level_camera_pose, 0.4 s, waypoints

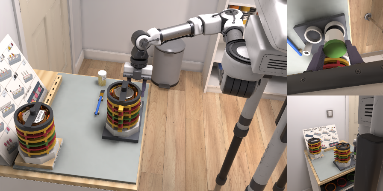R 40 903 1089, -3 97 -25, 100 0 -9, 46. Base. Camera 1005, 5 64 76, 100 -8 0
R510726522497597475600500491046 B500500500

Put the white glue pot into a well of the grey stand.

R511727522498597475600500491037
